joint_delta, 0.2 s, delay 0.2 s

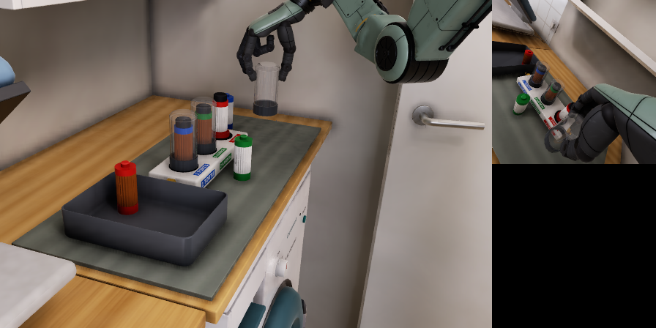R joints 30 33 84 35 -100 -60, 660 -191 208, 1 0 -100, 75 66 0, 48, tips 19 19 149, 31 86 150, 8 86 150, -13 50 69. Torso joints 825. Camera -35 692 474, 59 -70 -41, -75 -66 4

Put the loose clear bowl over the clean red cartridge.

R450602411518454471485t501524495i499488498m500489497r500501499
